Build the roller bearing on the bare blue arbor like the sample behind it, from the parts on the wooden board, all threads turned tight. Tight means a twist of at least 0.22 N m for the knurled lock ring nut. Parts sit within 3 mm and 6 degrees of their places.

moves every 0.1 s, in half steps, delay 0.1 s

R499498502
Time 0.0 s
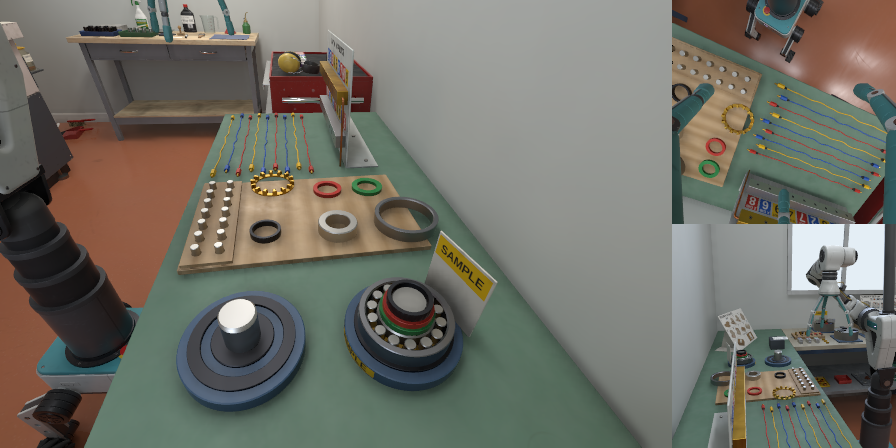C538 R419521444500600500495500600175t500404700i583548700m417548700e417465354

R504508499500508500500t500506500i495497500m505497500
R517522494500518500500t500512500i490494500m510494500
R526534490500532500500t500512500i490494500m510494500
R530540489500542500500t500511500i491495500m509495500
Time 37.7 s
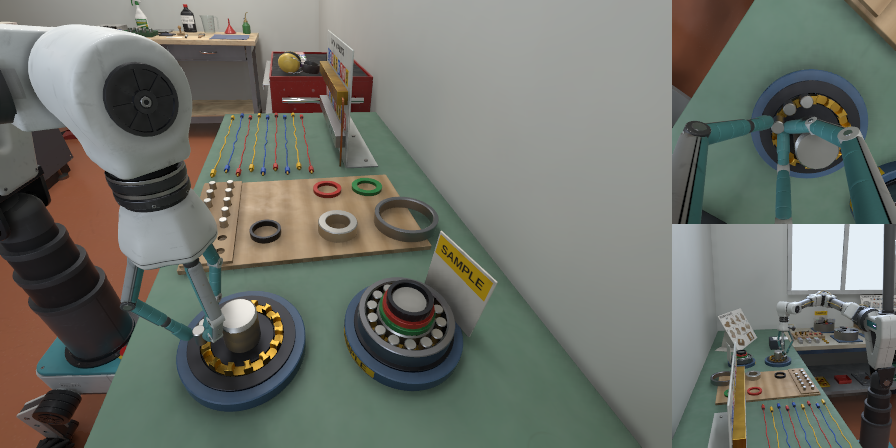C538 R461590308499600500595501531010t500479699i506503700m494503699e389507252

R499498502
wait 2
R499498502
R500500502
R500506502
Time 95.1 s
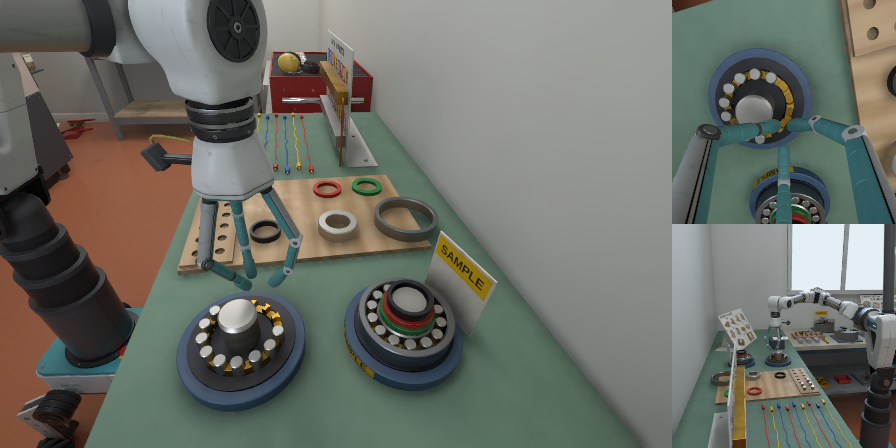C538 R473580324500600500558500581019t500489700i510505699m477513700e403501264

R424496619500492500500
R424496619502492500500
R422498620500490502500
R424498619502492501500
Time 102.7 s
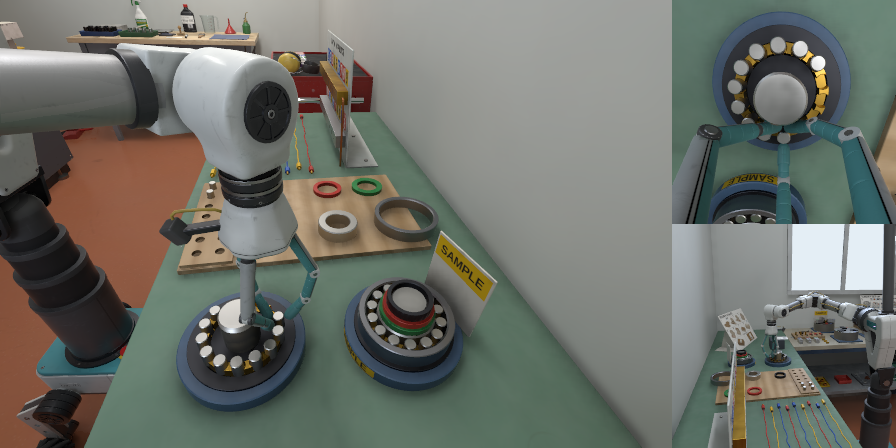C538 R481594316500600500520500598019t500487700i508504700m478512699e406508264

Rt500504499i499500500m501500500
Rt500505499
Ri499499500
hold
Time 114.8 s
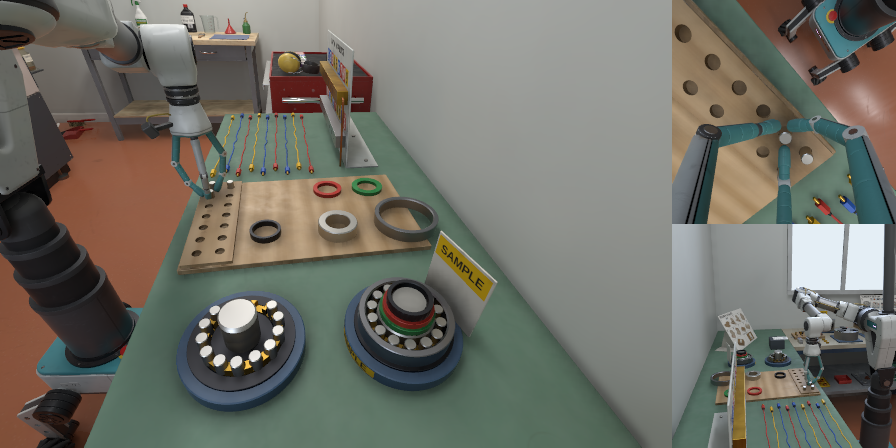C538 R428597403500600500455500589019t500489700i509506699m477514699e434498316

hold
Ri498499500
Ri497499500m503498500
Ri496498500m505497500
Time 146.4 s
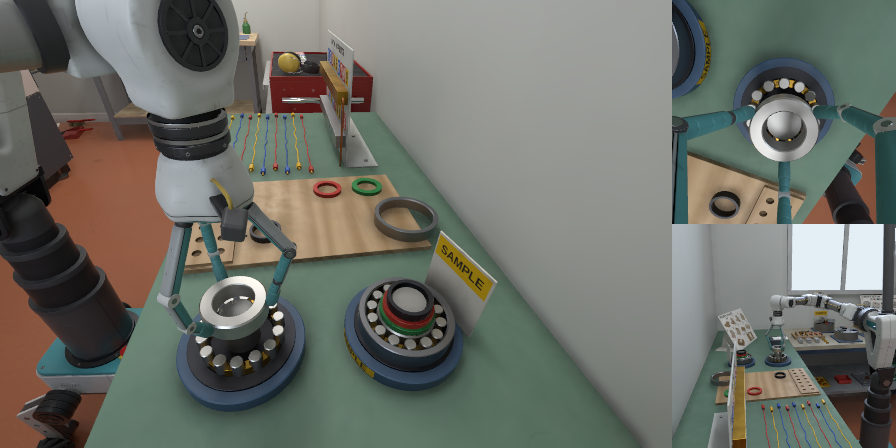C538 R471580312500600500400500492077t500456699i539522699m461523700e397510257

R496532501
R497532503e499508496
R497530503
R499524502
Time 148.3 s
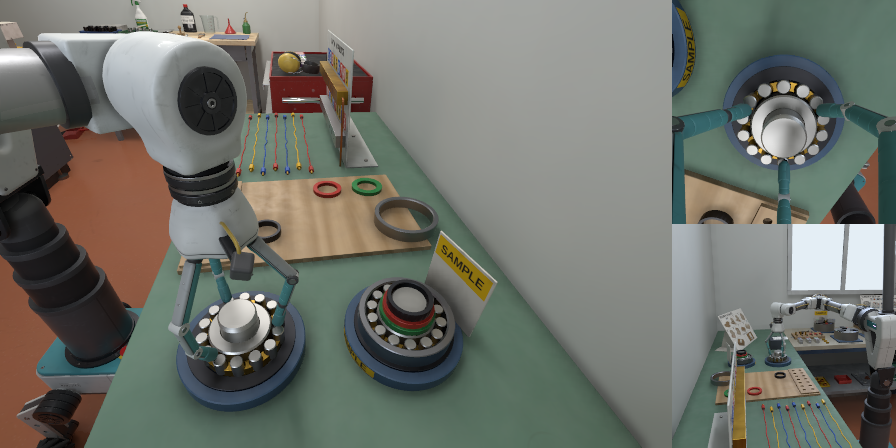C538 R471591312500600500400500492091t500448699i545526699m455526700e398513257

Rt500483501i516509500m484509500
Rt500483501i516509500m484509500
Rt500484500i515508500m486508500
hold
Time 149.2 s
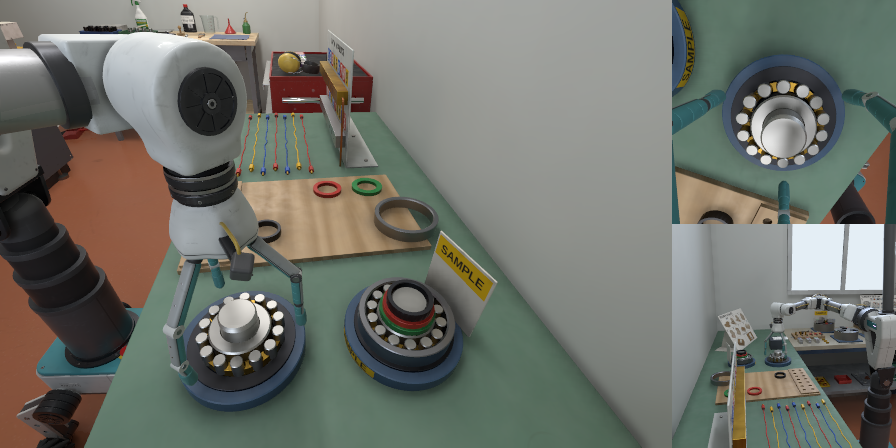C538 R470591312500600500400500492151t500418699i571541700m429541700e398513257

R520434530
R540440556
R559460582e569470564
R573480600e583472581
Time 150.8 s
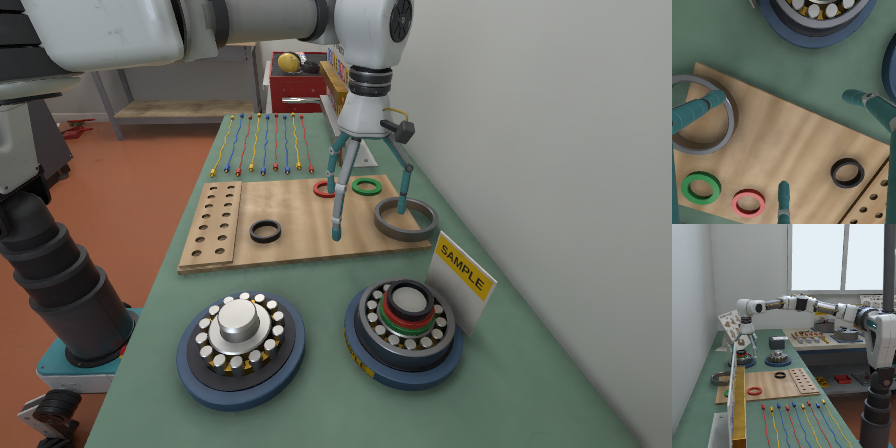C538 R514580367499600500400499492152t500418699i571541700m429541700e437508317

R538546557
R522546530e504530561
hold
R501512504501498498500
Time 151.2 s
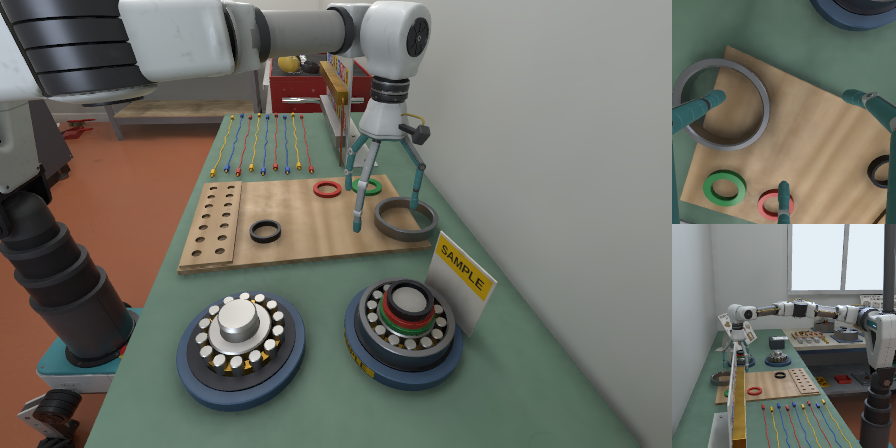C538 R522587378499600500400499492152t500418699i571541700m429541700e439514336

hold
hold
hold
hold
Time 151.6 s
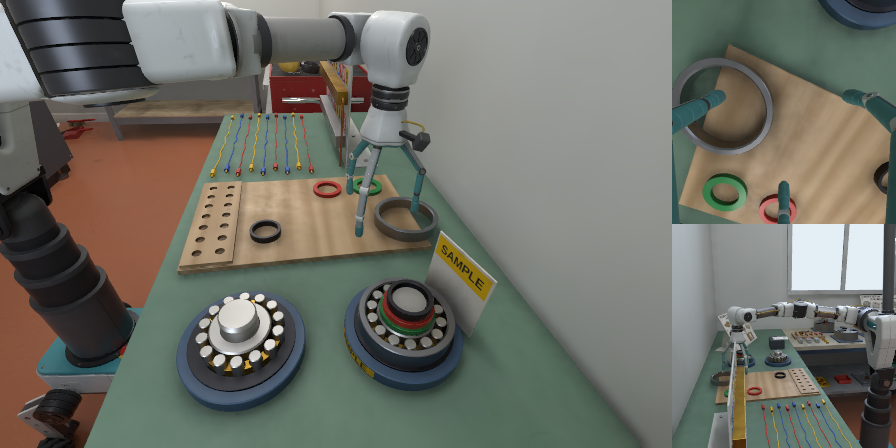C538 R522589379500600500400500491152t500418699i571541700m429541700e440514336

R496498501
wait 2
B504502500
B516506500
B531511500
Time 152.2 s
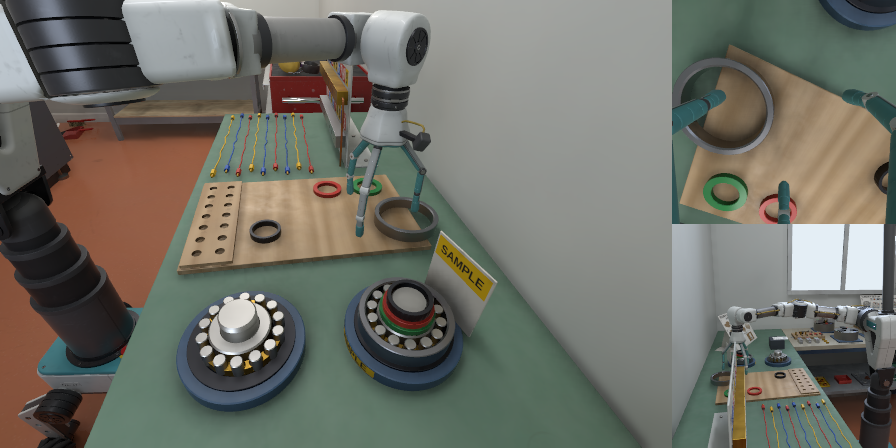C538 R523588379500600501400500491152t500418699i571541700m429541700e440514336

B542516500
R499502506 B544517500
B536514500
B520507500
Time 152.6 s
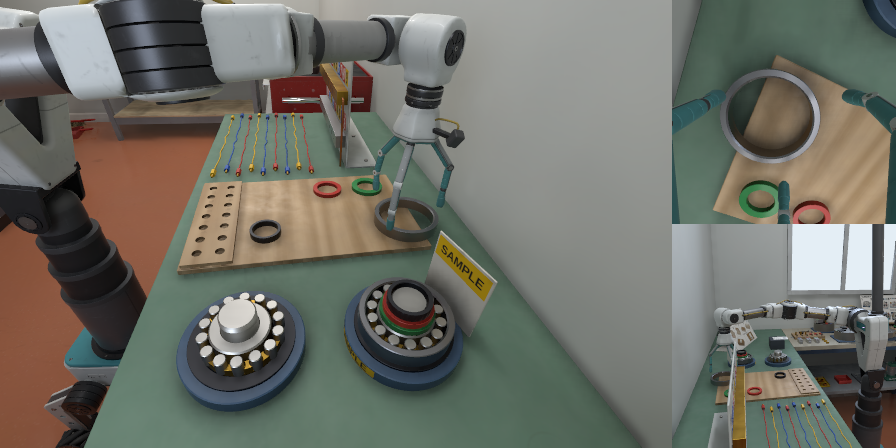C538 R539589387499600500400499491152t500418699i571541700m429541700e454514344

hold
hold
hold
hold
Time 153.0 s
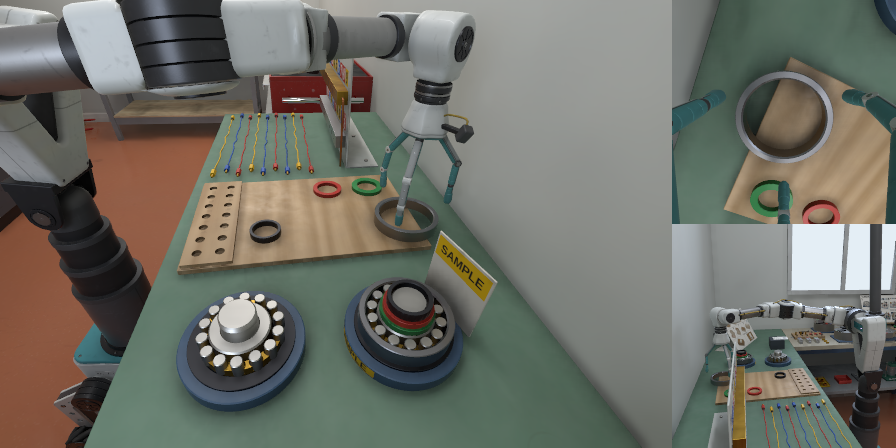C538 R542588387500600500400500491152t500418699i571541700m429541700e459514344

hold
hold
hold
hold
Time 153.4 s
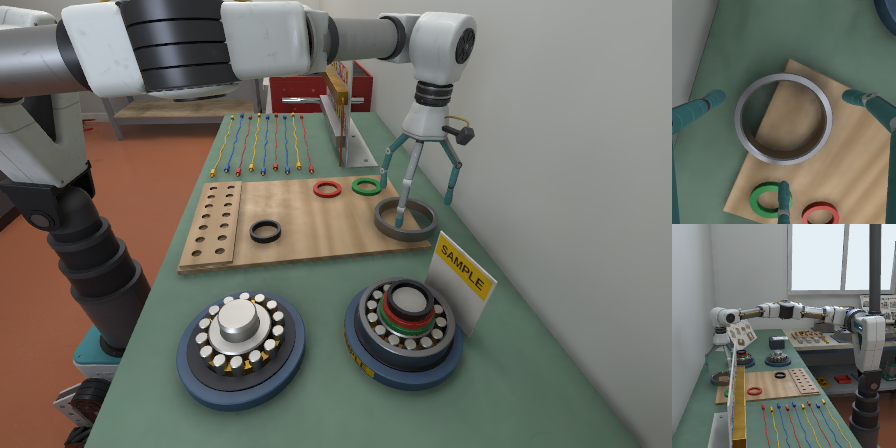C538 R542589387500600501400500491152t500418699i571541700m429541700e459514344

hold
R497514503
R495532503
R495544503
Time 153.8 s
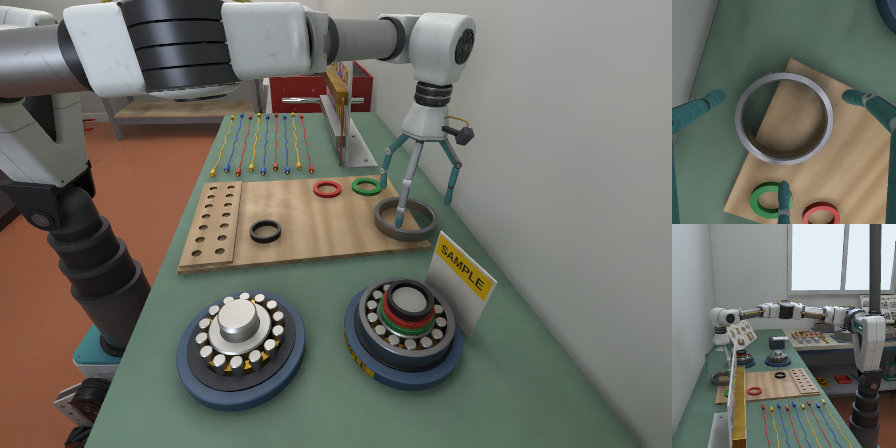C538 R542590387500600500400500491152t500418699i571541700m429541700e459514344

R497544503
R496534501
R496528501
R496518501
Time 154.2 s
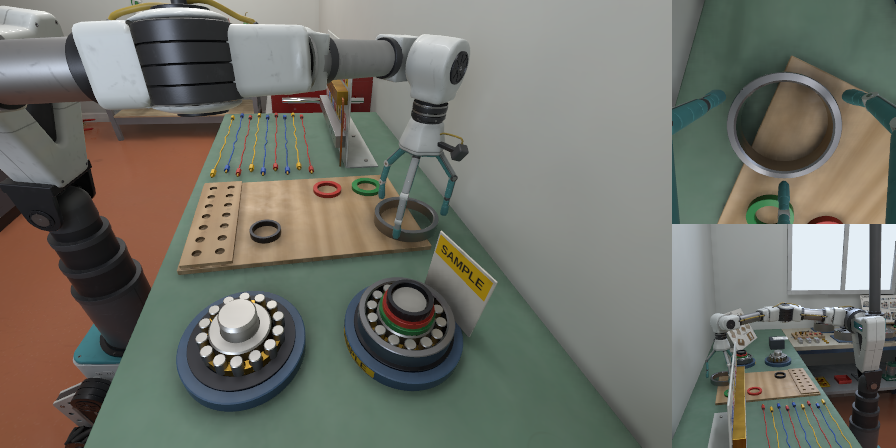C538 R542597388500600500400500491152t500418699i571541700m429541700e460518344

hold
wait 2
Rt500503500i498499500m502499500
Rt500509500i493496500m507496500
Rt500511500i490494500m510495500
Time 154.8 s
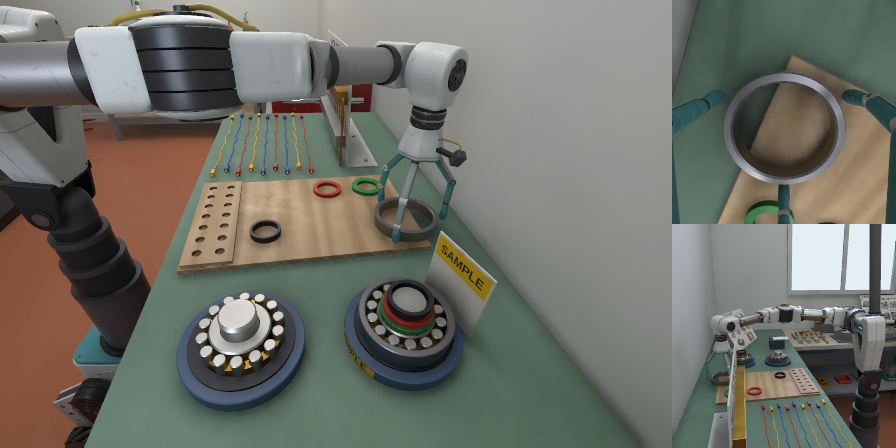C538 R542599387500600500400500491151t500418699i571541700m429541700e460520344

Rt500505501i494496501m507496501
Rt500519501i477487501m524486501
Rt500532500i461478499m541476499
R496494501t500540498i450472495m551470495
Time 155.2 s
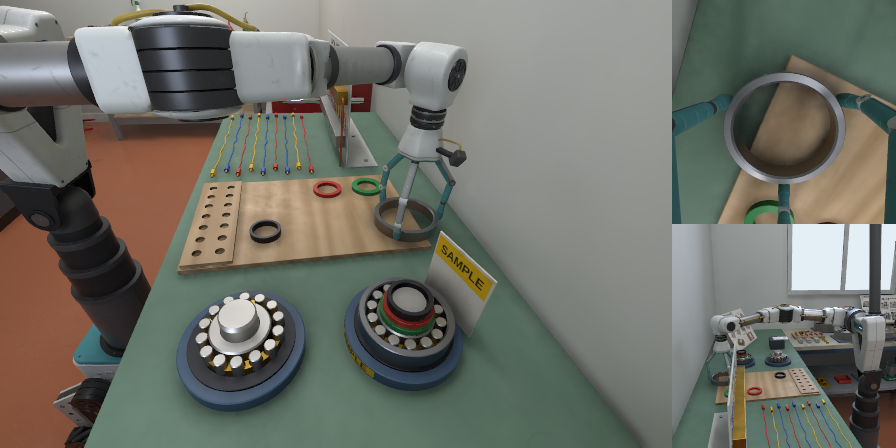C538 R542599387500600500400500491132t500428700i563536700m437537700e460520344

R496480501t500536499i454473497m548472497
R494460499t500530500i460476498m541475498
R488428493t500525501i466479500m535478500e498464490
R474400479t500522501i470481500m531481500e493444461
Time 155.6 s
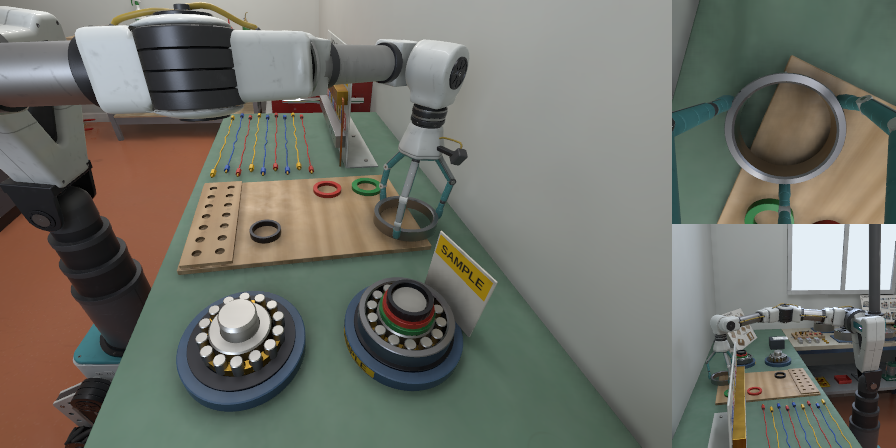C538 R542597387499600500400499491131t500430700i562537700m437537700e460519344

R450394455t500520501i473483501m529482501e485438411
R427408429t500519501i474483501m528483501e475442372
R410438409e463456346
R399462399t500520501i472483501m529482501e455466346
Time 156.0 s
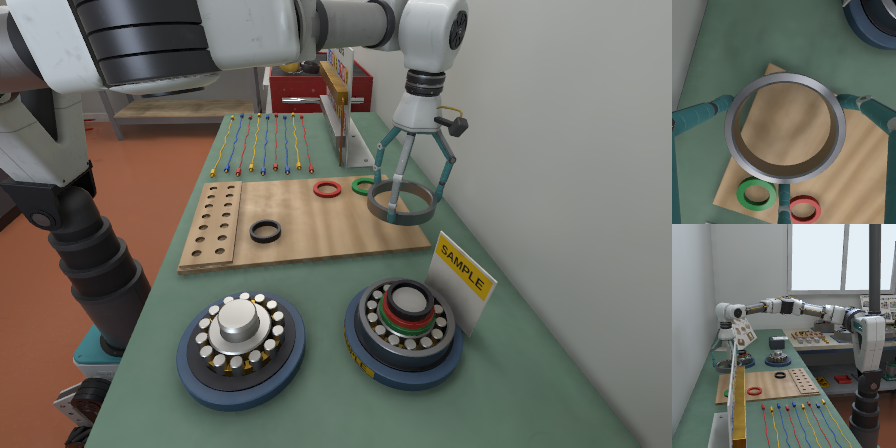C538 R535582380500600500400500491132t500429700i563537700m437537700e458509331

R395480398500498502500t500522500i470482500m531481500e445480351
R395488398t500523501i469482500m532481500e439490360
R395492398i468481500e433494368
R395492396i469482500m531481500e428500371
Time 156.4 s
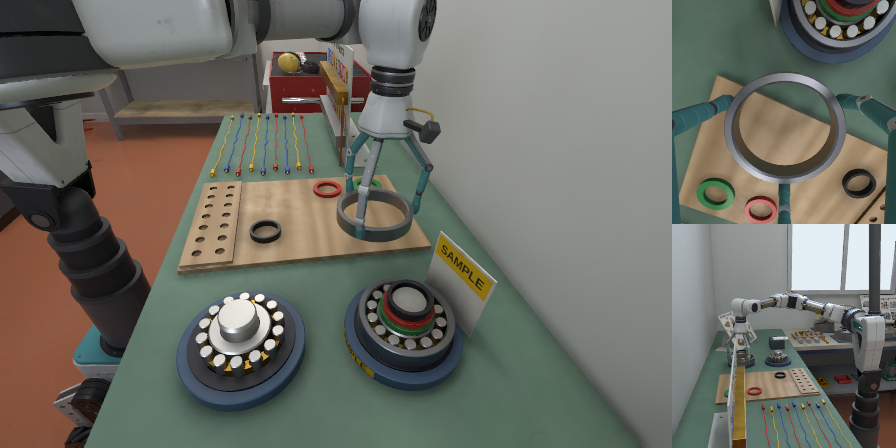C538 R518580362500600501400501490132t500429700i563537700m437537700e449505305

R395492396t500522501i470482500e418506380
R395492396m530481500e413510385
R395492398e408514393
R395492398499498502500e404516400
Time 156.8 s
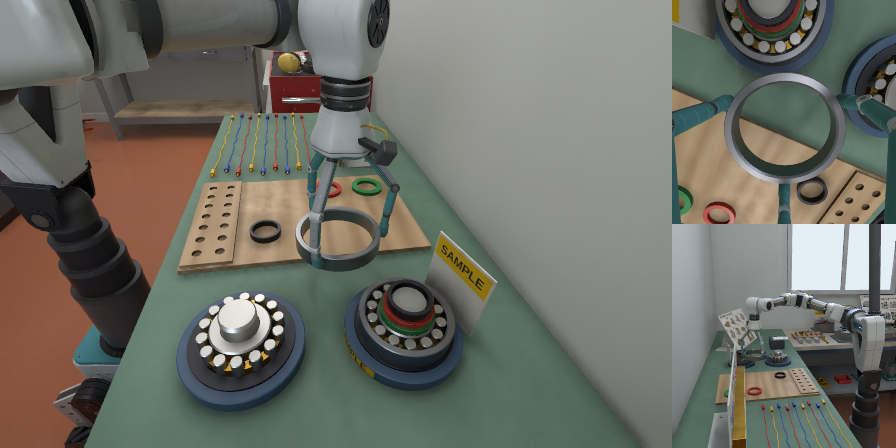C538 R502580345501600501400501490132t500429700i563537700m437537700e436505284

R395492398e394522402
R397492395e392526411
R397494397e385534415
R400496401e383538423
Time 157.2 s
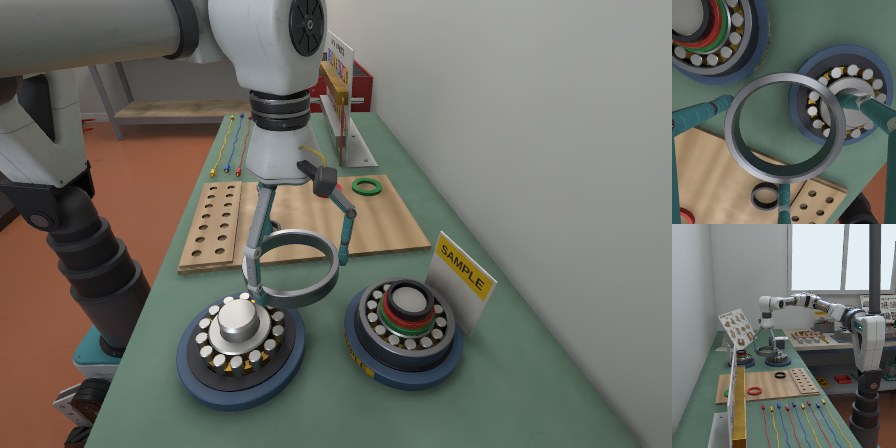C538 R485580327500600500401500490132t500429700i563537700m437537700e419508267

R414510416e397540439
R431524434e415536455
R458532461e446528472
R479528482e472518486
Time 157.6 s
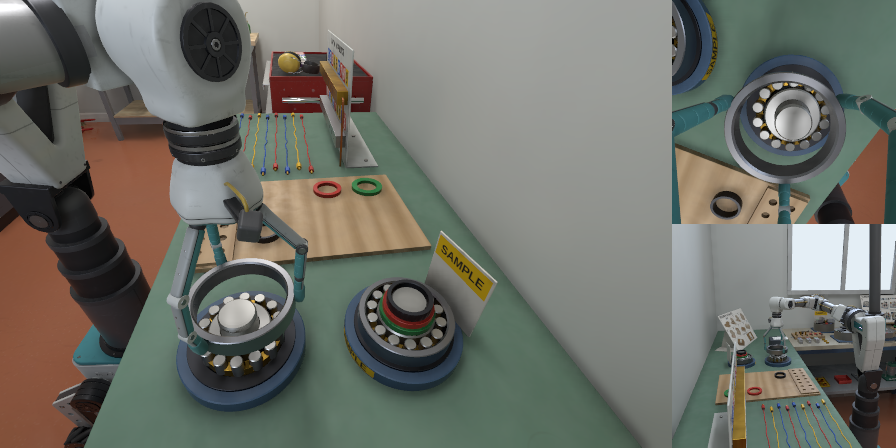C538 R472583313500600501401500489132t500429700i563537700m437537700e402514256

R493516498500498500500e490512494
Re496504499
R497496503
hold
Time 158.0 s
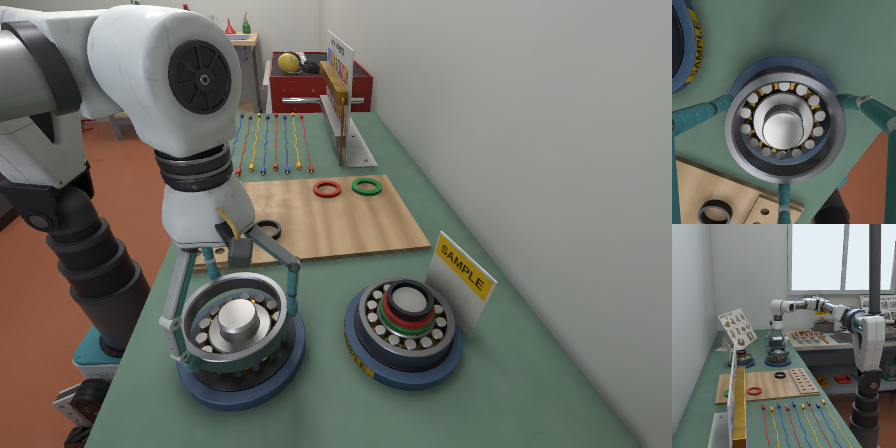C538 R470587312500600501401500489132t500429700i563537700m437537700e398516255

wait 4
R499490502
hold
hold
R501496504
R503502505
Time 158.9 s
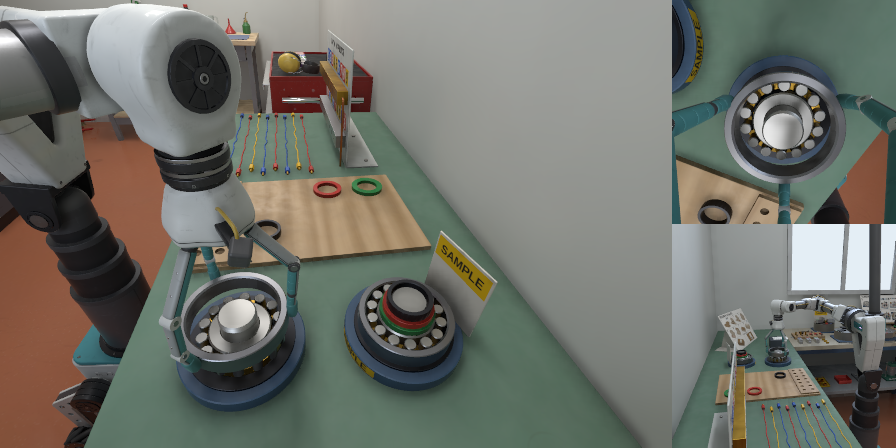C538 R470587312500600501401500489132t500429700i563537700m437537700e398516255

R503512505
R501518504
R499522502
R497524503
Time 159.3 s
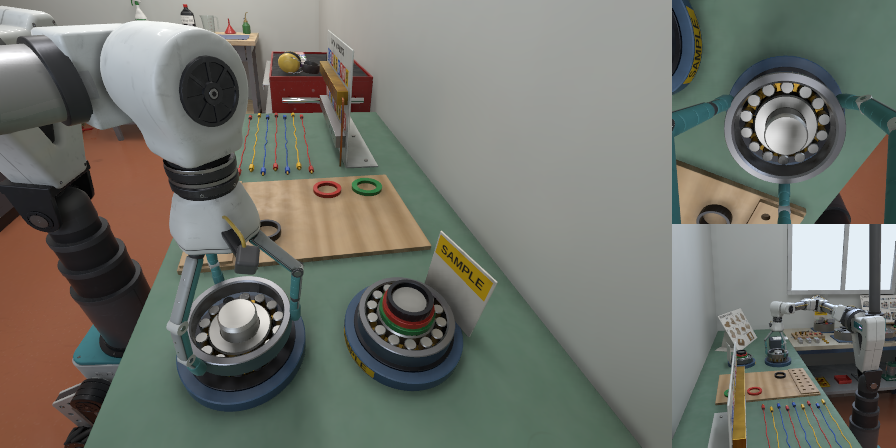C538 R471590312500600501401500489132t500429700i563537700m437537700e399517255

R497522503t500521501i471483500m529482500
R497516503
R499506502
hold
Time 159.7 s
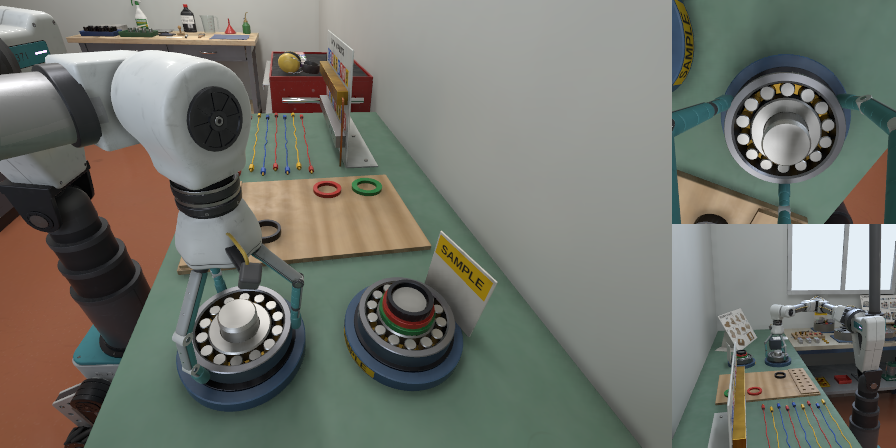C538 R471594312500600501401500489132t500429700i563537700m437537700e399518255

hold
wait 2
R497496503t500511501i485491501m515491501
Rt500501500i500500501m500500501
Rt500499500i501500500m499500500
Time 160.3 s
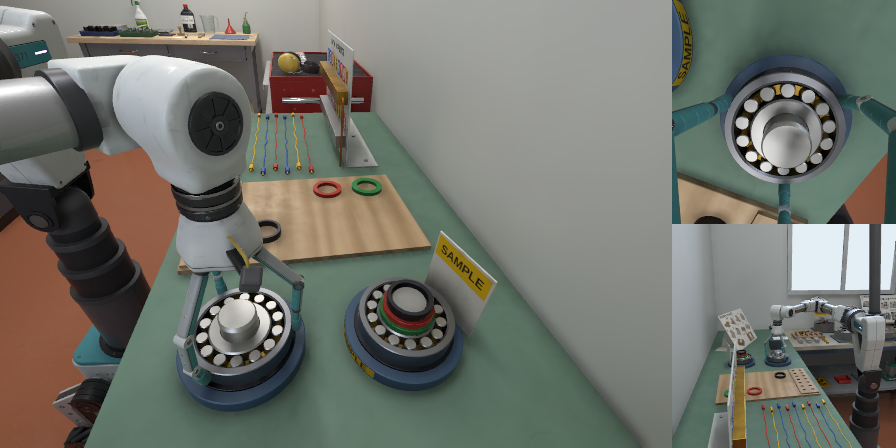C538 R471595312500600501401500489132t500429700i563537700m437537700e399518255

Rt500498500i501501500m499501500
Rt500498500i501501500m499501500
Rt500498500i502501500m498501500
Rt500494500i505503500m495502500
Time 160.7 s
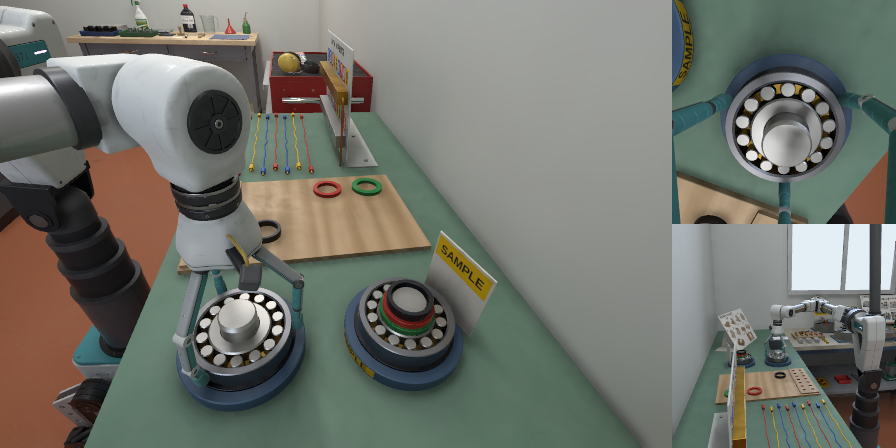C538 R471595312500600501401500489138t500426700i566538700m435539700e399518255

Rt500494500i504502500m497501500
Ri502501499
hold
R498484500
R498460500
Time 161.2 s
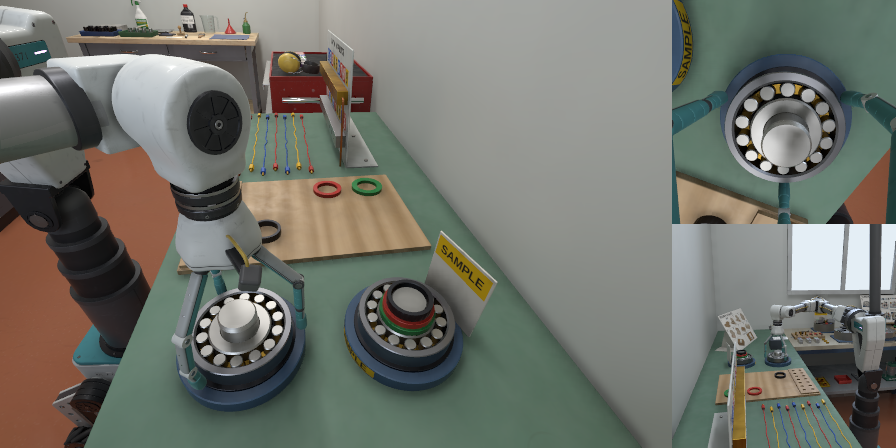C538 R471595312500600501401500489147t500420700i569540699m431540700e399518255

R499450502
R499460502
hold
hold
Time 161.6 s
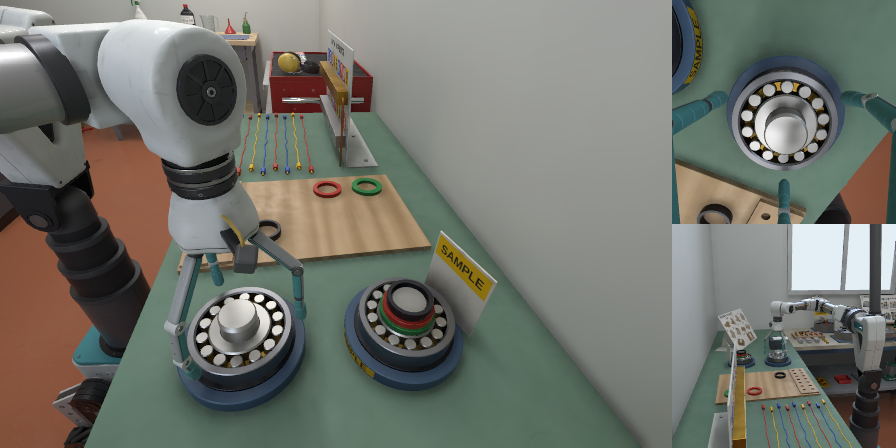C538 R471589312500600501401500489147t500420700i569540699m431540700e399517255

hold
R497478503t500503500i497498500m501499499
R500460508t500508500i492495500m506497499
R512448532t500512500i489493500m509495499e524472515
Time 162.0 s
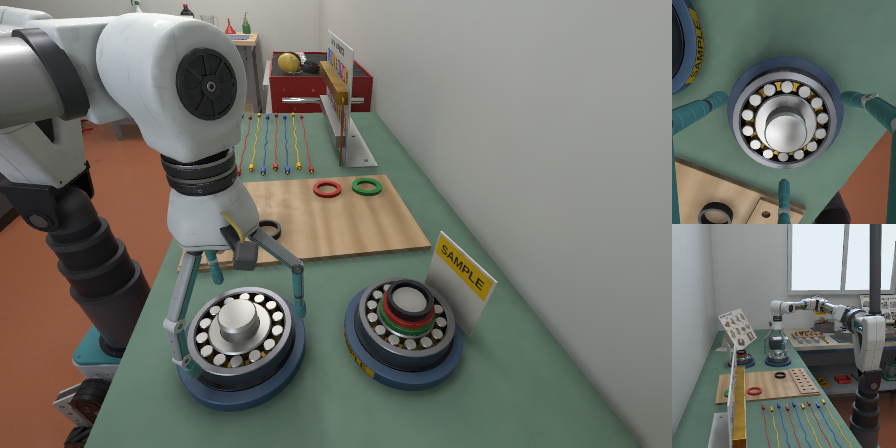C538 R471587312500600501401500489144t500422700i568539699m432539700e399517255

R526452564t500512500i489493500m510494500
R541468595t500512500i489493500m511493500
R551484617t500512500i489494500m511493500
R555494627t500511500i491495500m511494500
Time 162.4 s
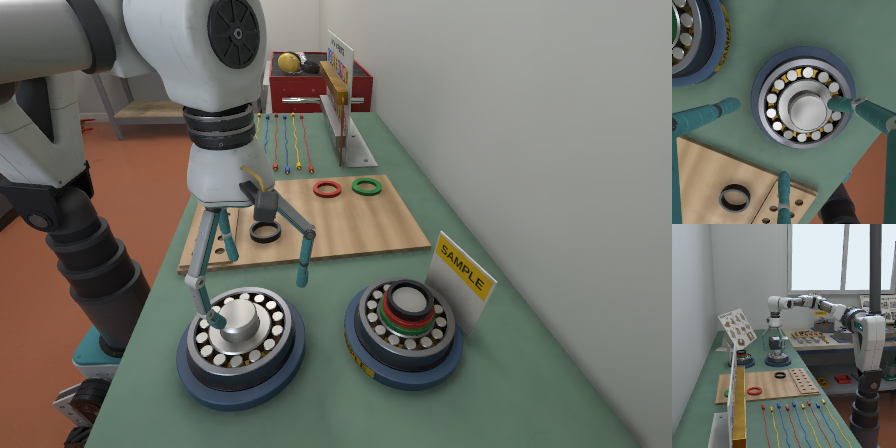C538 R476580322500600501401500489112t500438700i553531699m445532699e406511259

R558496630t500505500i493496500e603470578
R559496632i498499500m502499500e598472583
R558498630t500503500i496498500m504498500e596474592
R557498632t500511499i488493499m512493499e589480594
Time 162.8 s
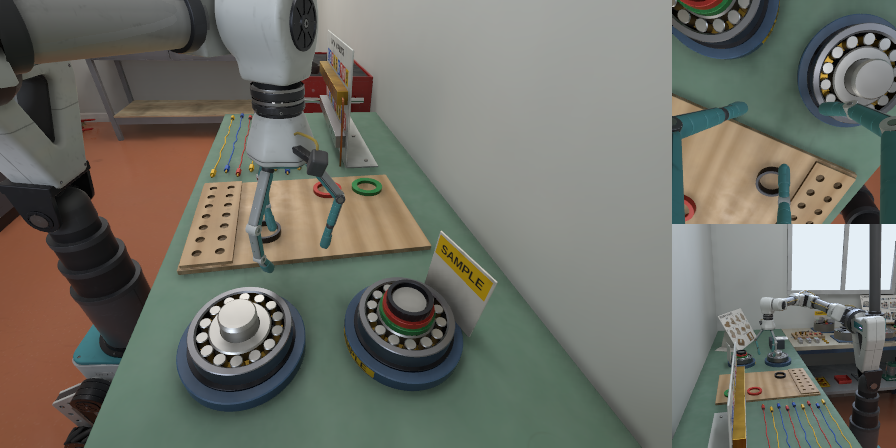C538 R486580343499600500401499489095t500445700i546526699m453527699e424506272

R556498630t500502500i497498500m503498500
R556498630t500498500i504502500m497501500
R558496630m493504501
R559496632e569496617
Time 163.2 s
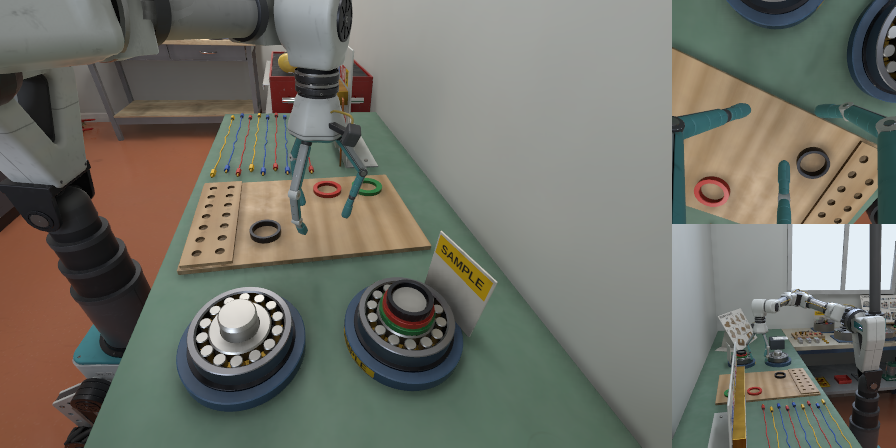C538 R495580364499600500401499489089t500448699i543525699m456525699e439503288

R558496630e563496623
R556498630e557502624
R556498630e549504628
R556498630
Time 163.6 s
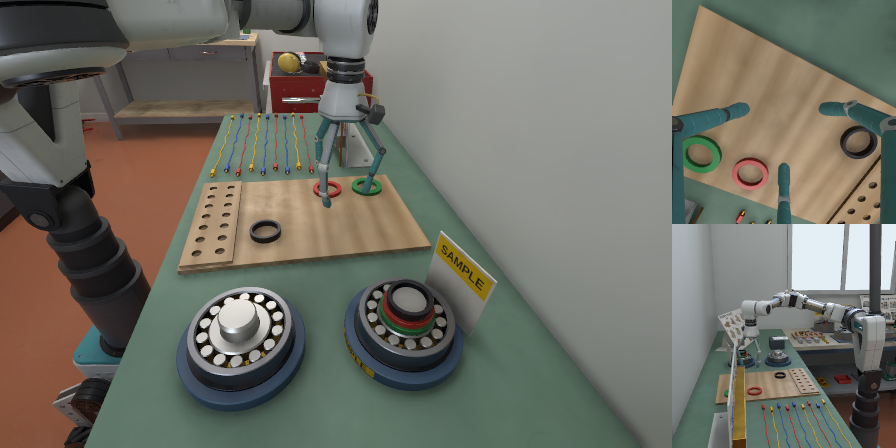C538 R505580385499600500401499489093t500447699i546526699m454527700e450502308

R556498630
R556498630
R556502628
R554516621e512530651
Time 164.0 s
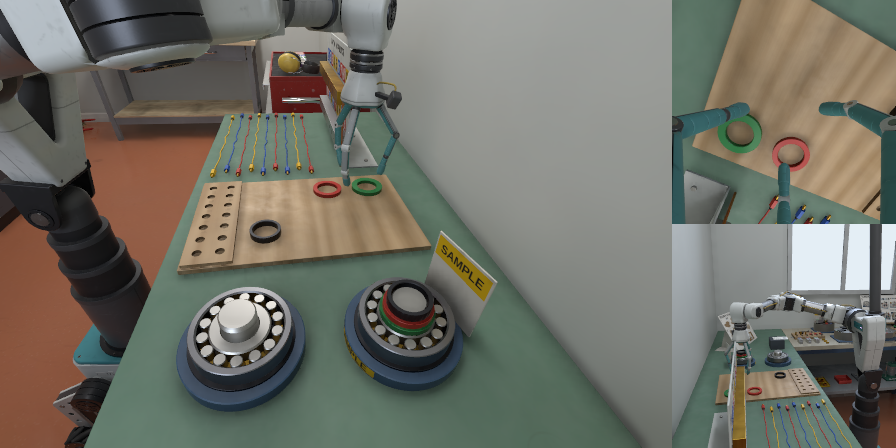C538 R515580406499600500401499489093t500447699i546526699m454527700e457504331

R547532608e504536645
R533550578
R520554549
R507544521
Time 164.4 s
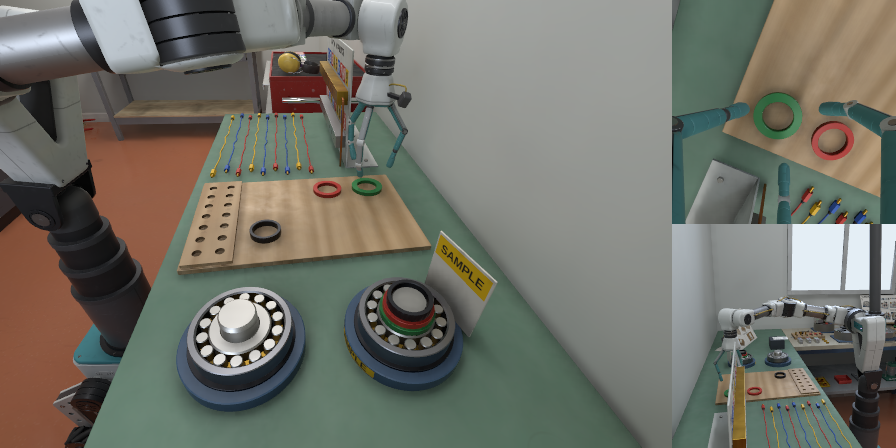C538 R522586423499600500401499489093t500447699i546526699m454527700e458509355

R502522508
hold
hold
hold
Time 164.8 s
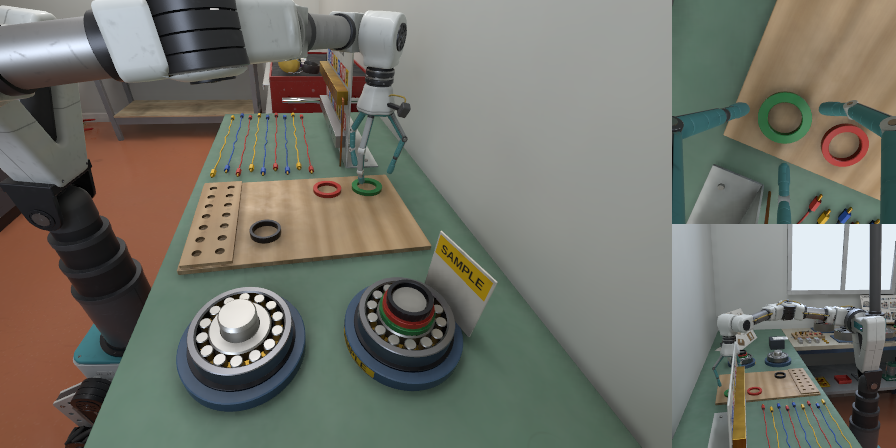C538 R523590424500600501401500489093t500447699i546526699m454527700e458513358

hold
hold
R496500501
hold
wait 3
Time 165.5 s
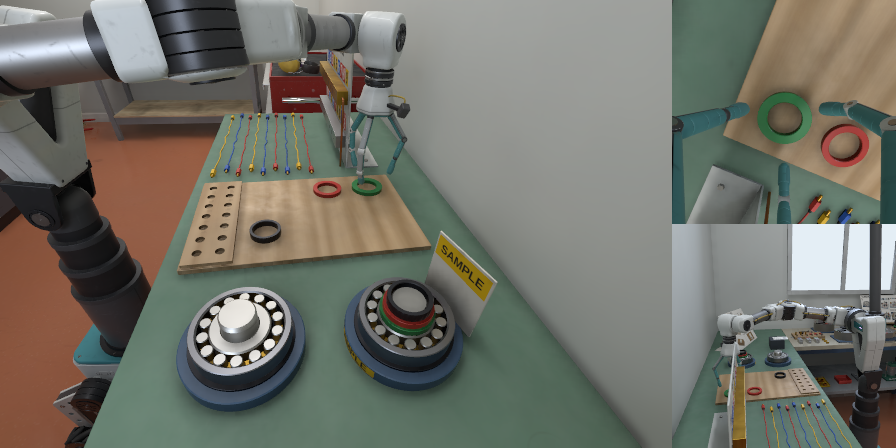C538 R523591424500600501401500489093t500447699i546526699m454527700e458513358

R498510500
R498522500
R498534499
R498536499
R496538501
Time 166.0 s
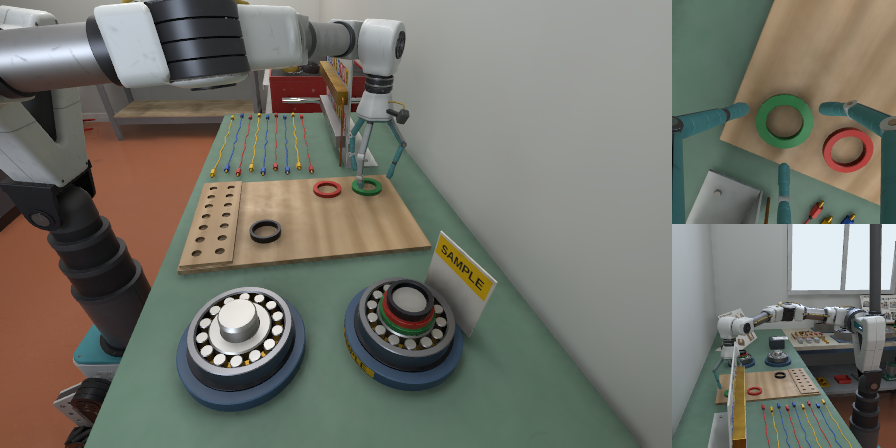C538 R523594424500600501401500489093t500447699i546526699m454527700e458515358

R496538501
R497528503
hold
hold
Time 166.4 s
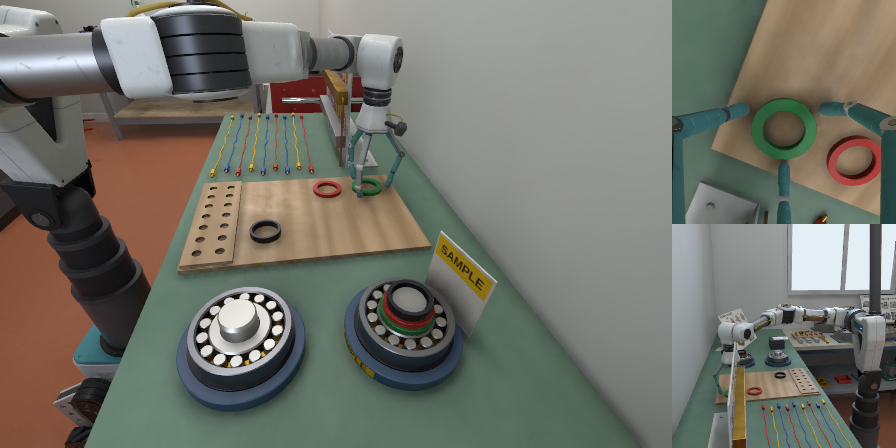C538 R523600424500600501401500489093t500447699i546526699m454527700e459518357

hold
hold
Rt500506500i495497500m505497500
Rt500511500i490494500m510494500
Rt500501500i498499500m502499500
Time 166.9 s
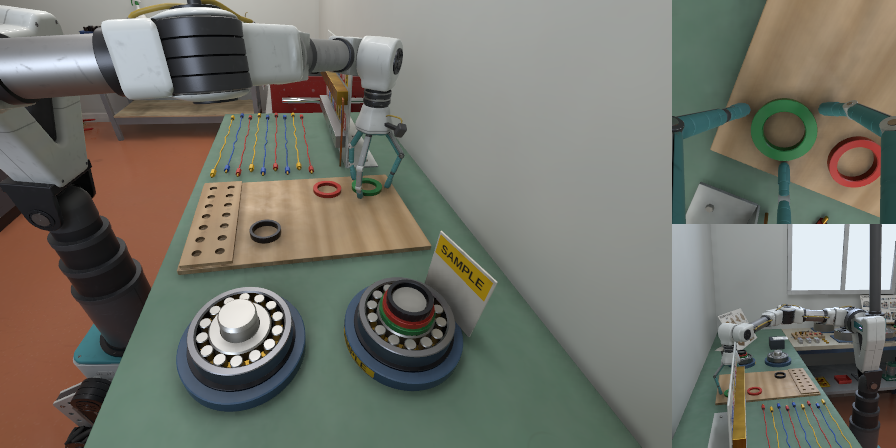C538 R523601424500600501401500489088t500450699i544525699m456525700e459519357

Rt500507499i491495499m509495499
Rt500513498i483490498m517490497
Rt500523496i473484495m527484494
Ri475486495
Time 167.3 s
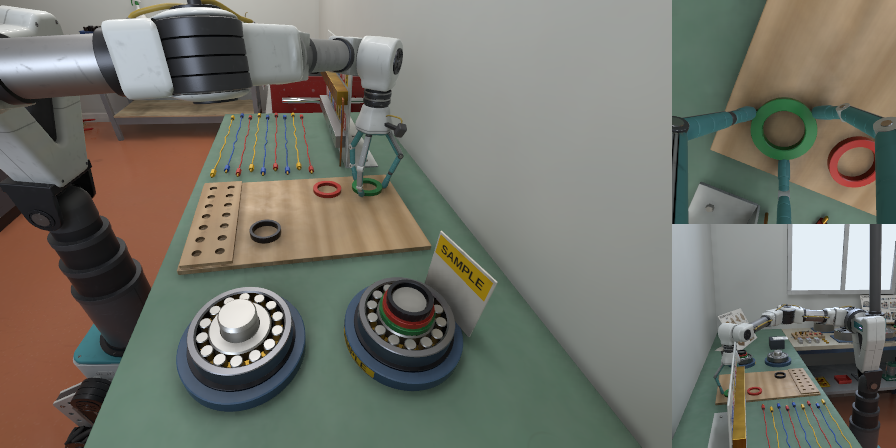C538 R523601424500600501401500489074t500457699i537521699m462522699e459519357

hold
R496488501m526485494
R496472501e500486508
R495446495e498468499
R490420484
